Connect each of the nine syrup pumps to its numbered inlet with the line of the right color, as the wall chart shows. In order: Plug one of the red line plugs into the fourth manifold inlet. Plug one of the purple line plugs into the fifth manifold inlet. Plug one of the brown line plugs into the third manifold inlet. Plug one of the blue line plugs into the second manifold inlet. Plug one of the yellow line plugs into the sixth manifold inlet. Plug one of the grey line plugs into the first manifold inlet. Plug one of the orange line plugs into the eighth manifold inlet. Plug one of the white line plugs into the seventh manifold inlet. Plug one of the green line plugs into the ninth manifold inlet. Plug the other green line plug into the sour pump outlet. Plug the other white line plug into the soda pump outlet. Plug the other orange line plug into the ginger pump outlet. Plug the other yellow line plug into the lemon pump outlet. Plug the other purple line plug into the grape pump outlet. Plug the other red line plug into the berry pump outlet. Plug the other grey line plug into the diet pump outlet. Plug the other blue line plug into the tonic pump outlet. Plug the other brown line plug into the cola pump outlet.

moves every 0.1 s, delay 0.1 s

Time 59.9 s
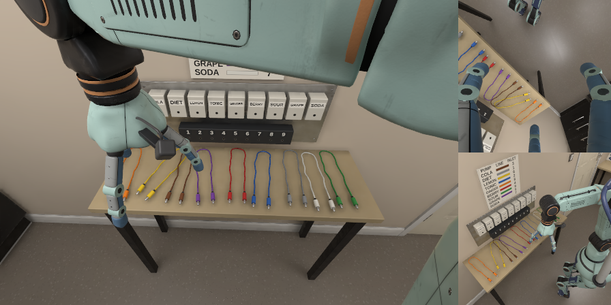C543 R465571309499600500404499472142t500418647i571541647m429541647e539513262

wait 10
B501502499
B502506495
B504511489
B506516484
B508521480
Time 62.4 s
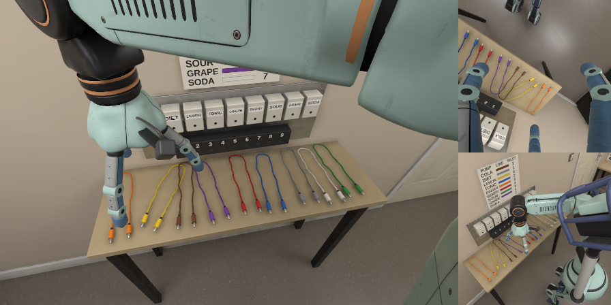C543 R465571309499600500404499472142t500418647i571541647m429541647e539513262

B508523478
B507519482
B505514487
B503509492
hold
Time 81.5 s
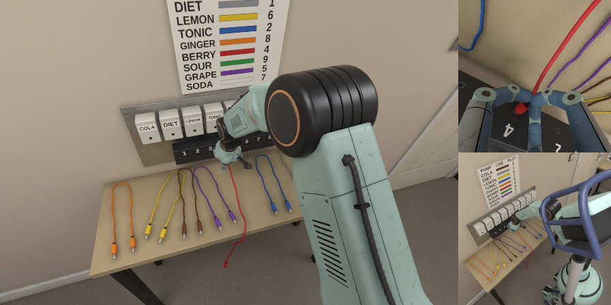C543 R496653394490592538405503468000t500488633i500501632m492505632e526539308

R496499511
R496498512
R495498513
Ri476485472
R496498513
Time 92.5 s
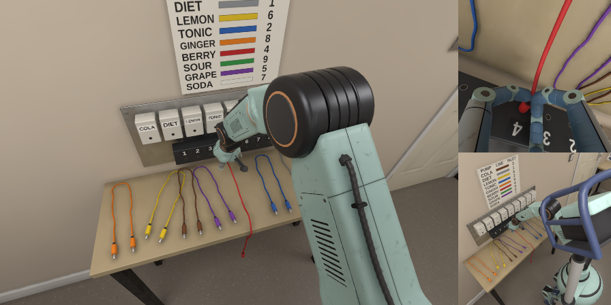C543 R495653398489590542402497481000t500486633i502500632m496506632e526541310

hold
hold
hold
hold
hold
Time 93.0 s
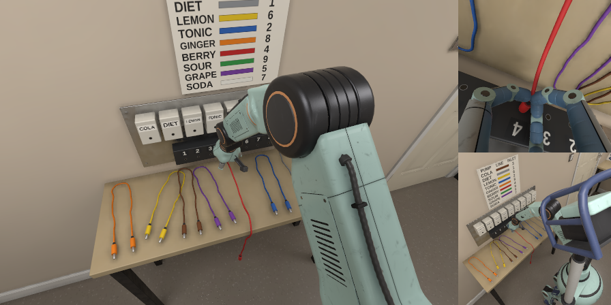C543 R495653398489590542402497481000t500486633i502500632m496506632e526541310

hold
hold
hold
Rt500507497i493497496m502495496
Rt500508496i492497495m503494496
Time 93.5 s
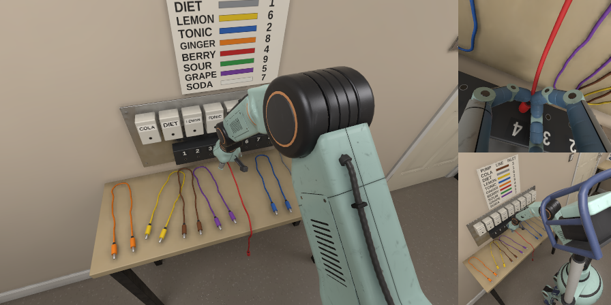C543 R495653398489590542402497481000t500486633i502500632m496506632e526541310

hold
Rt500506497i493497497m502495497
hold
hold
Rt500507497i493497496
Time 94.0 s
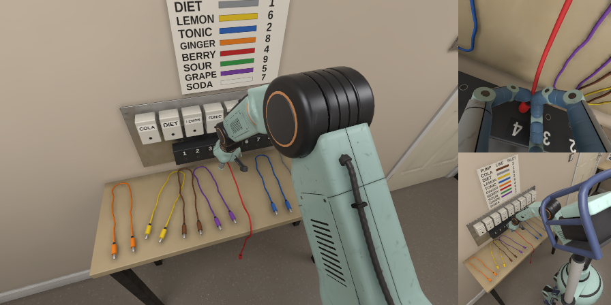C543 R495653398489590542402497481000t500486633i502500632m496506632e526541310

Rt500507496i492497495m503494496
Rt500508496i491496495m504494495
Rt500506497i493497497m502495497
hold
Rm502496497
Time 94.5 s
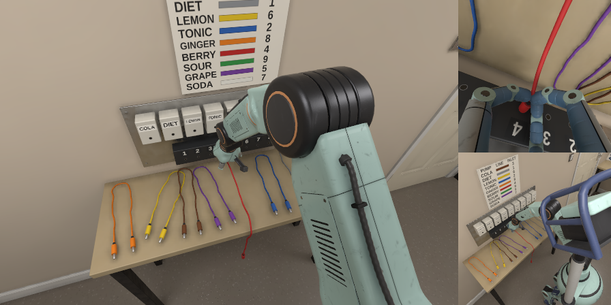C543 R495653398489590542402497481000t500486633i502500632m496506632e526541310

R499500502t500503498i499501498m498498498
R500500498t500496499i510507500m490502500
Rt500491499i517510500m486505500
R500499499t500491500i518510501m487505501
R501495495t500494500m489504501
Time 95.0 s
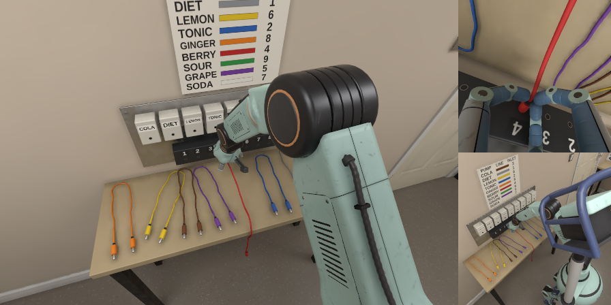C543 R495653397489590543402497481017t500480633i512507632m487509632e526540308

R502490491t500498500i505503501m493502501
R503486487498505502500m498500500
R504483484496511505500
R505483481494520507500m501500500
R505485480492527509500m501500500
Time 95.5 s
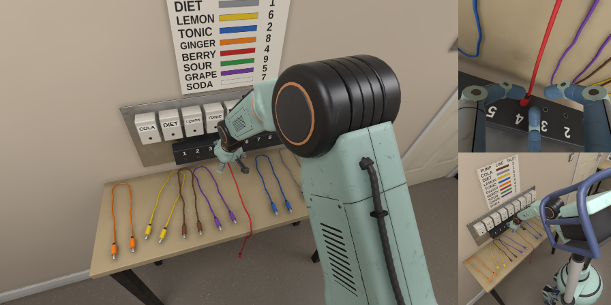C543 R497646391489591541401491492031t500477633i520512633m479512633e528533302

R503489480491529510500
R503491482491529509500
R503493482491530508500
R503494482491531508500
R503495483492531507500
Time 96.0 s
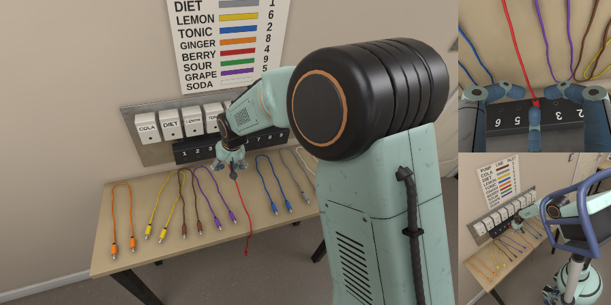C543 R498641380493595531415478548031t500477633i520512633m480512633e530528296

R503495484492531507500
R502497484492531506500
R502498484492531505500
R502499484493531504500
R502500485493531504500
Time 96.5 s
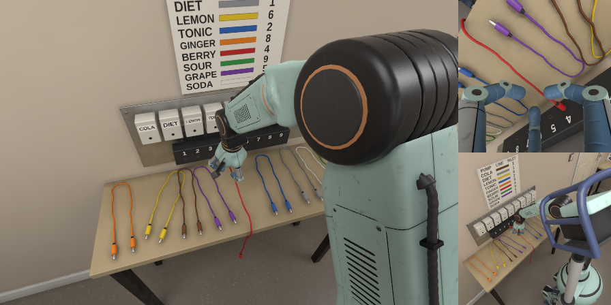C543 R500639371496598520460480589031t500477633i520512633m480512633e531526293

R502500485493532503500
R502500485493532503500
R502501485493532502500
R502502486493532501500
R502503486494533500500
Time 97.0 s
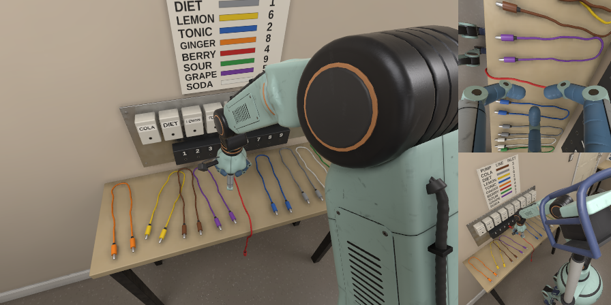C543 R501639362499600509519491598031t500477633i520512633m480512633e530526292

R502504486494533500500
R502505486494532499500
R502507487494532498500
R501509488495532497500
R501511489495531497500
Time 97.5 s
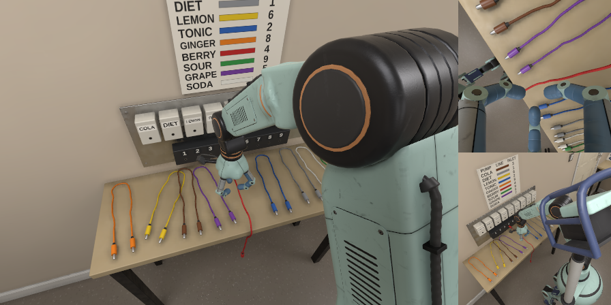C543 R502642354503600497572500569031t500477633i520512633m480512633e529527293

R501514491497522498500
R501516493498513498500
R500510496499506499500
R500503499
hold
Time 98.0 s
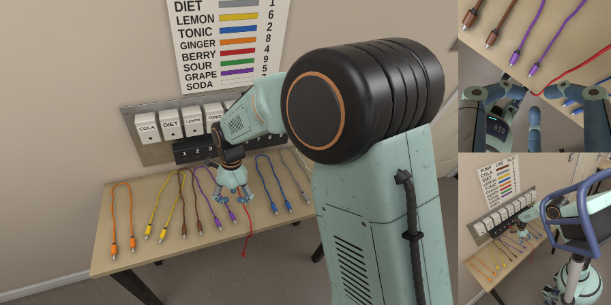C543 R503649350504600492589500545031t500477633i520512633m480512633e528529296

hold
R497508507501498501500
R494517513503497502500
R494528512504497503500
R496536507505496503500
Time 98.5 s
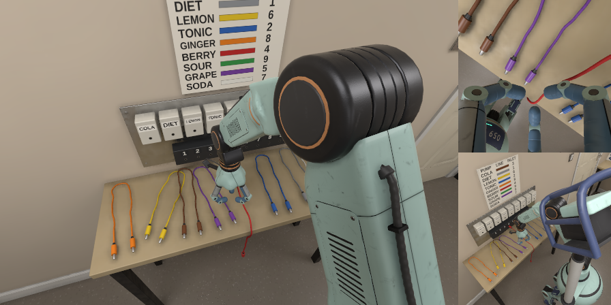C543 R501656354502600495588501548031t500477633i520512633m480512633e526532300

R498542504505497502500
R499541502503498502500
R499534501502499501500
R500523500
R500512499
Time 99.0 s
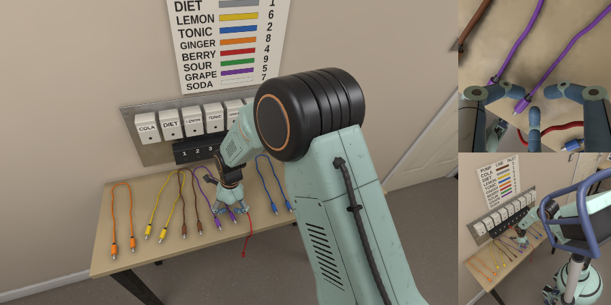C543 R500675356500600500586500551031t500477633i520512633m480512633e522542309

hold
R500500500
hold
hold
R501501500
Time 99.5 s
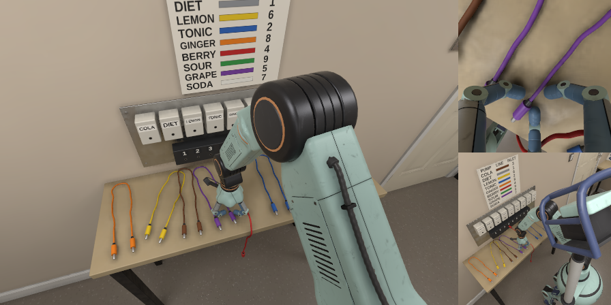C543 R500676356500600500586500551031t500477633i520512633m480512633e522542309

R501503500
R501504500
R501503500
R500500500
hold
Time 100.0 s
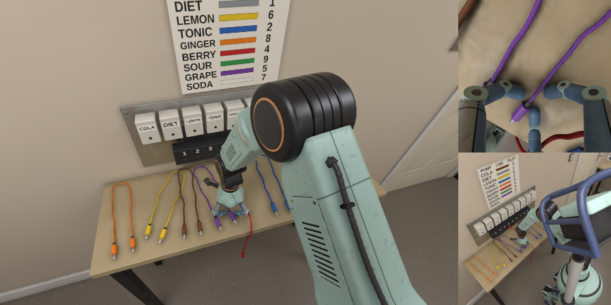C543 R500676356500600500586500551030t500477632i520511632m480511632e522543310

R500500500
hold
hold
hold
hold
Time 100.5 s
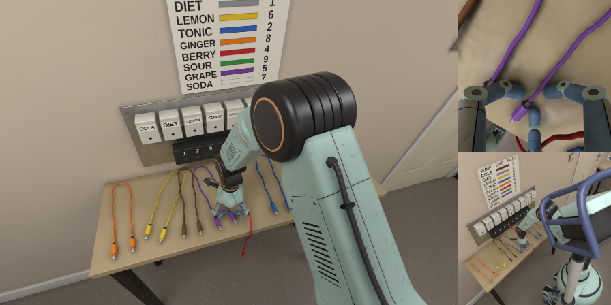C543 R500676356500600500586500551030t500477632i520511633m480512633e522543310

hold
Rt500505500i495498500m504498500
hold
Ri496497500m504497500
Rt500504500i496497500m504497500
Ri496497500m504497500
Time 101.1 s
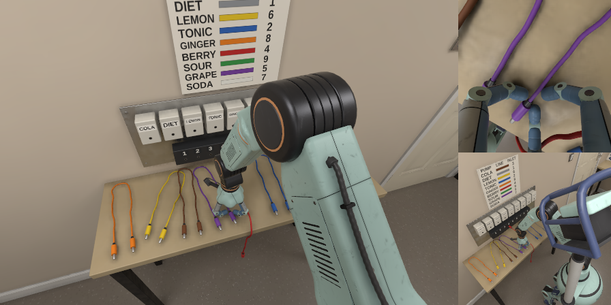C543 R500676356500600500586500551021t500482633i516509633m484509633e522543310

Rt500504500i496498500m505498500
Rt500501500i496498500m502499500
Rt500499500i495498500m499500500
Ri495497500
Ri495497500
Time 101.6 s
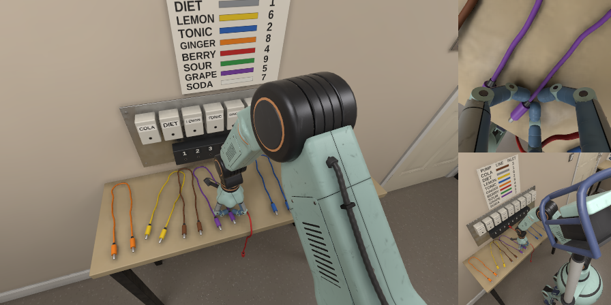C543 R500676356500600500586500551013t500484633i510506633m487508633e522543310

Ri495497500
Ri495497500
Ri495497500
Ri495497500
Rt500504498i496497496m505498497
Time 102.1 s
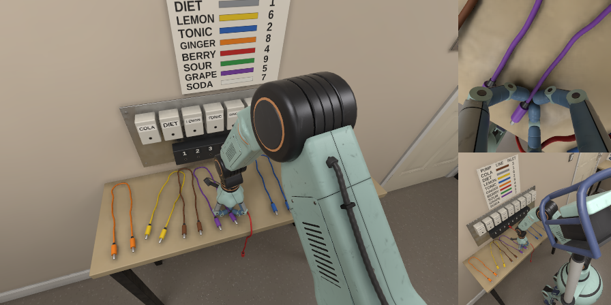C543 R500676356500600500586500551010t500483633i504503633m486508633e522542309

Rt500513493i487492487m515492489
Rt500519487i480488476m523487480
Rt500520485i477486473m521487480
R500498500t500517488i480488479m517490484
R500494500t500513492i484490486m513492489
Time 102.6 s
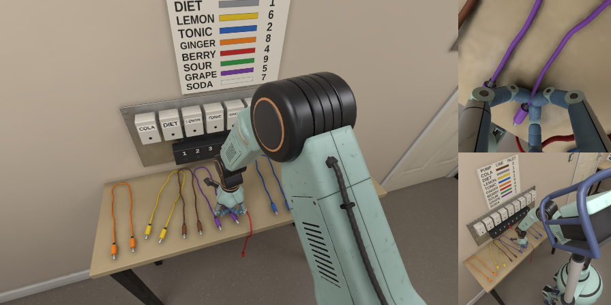C543 R500676356500600500586500551001t500487631i502502631m492505630e522542309

R500487500t500509495i488493491m508495493
R500478500
R500478499m509494493
R500488499i487492489
R500497500
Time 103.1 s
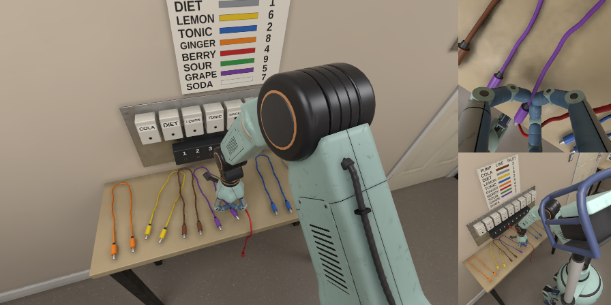C543 R500668356500600500586500551002t500486632i503502632m492506631e524537305

Rt500510494
hold
hold
R502484498
R504466496500498500500
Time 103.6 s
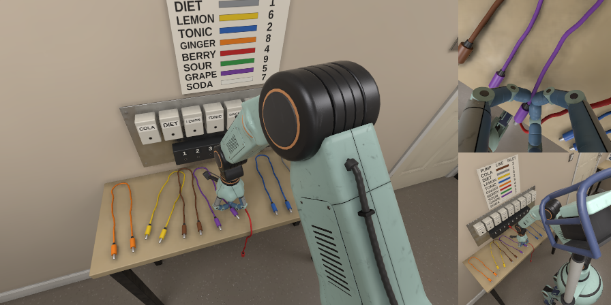C544 R501665355500600500586500551002t500486632i503502632m492506631e525536303

R506452493500491500500
R508443492500483500500t500511493i486491488m510493491
R508439491499477500500t500513492i484490485m513492489
R508437491498473499500t500515490i481489482m515490486
R507437492496470499500t500517488i479487479m517489483
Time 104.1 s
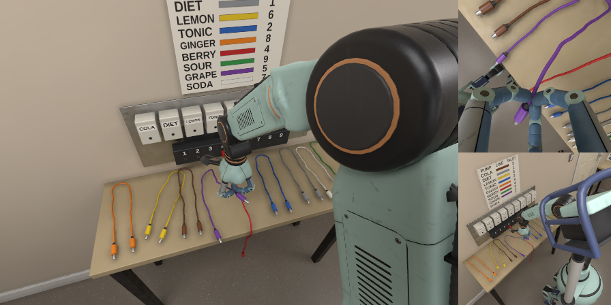C543 R504634351500600500564500576002t500487632i502502632m492506631e533521285

R507438493494469499500t500518486i478486475m519488480
R507440493494467499500t500520485i476485473m521487478
R507443493494466499500
R507444493494465500500
R506445493494466501500
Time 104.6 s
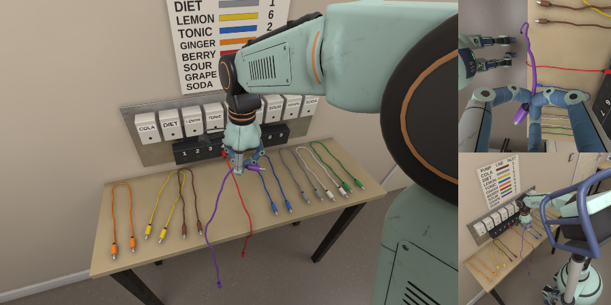C543 R508602346504600492507507599001t500487632i502502632m492506631e539516274

R506446493495466502500
R506448493496466503500
R506447493497465503500t500520484
R506447493499466503500
R507447493502466504500
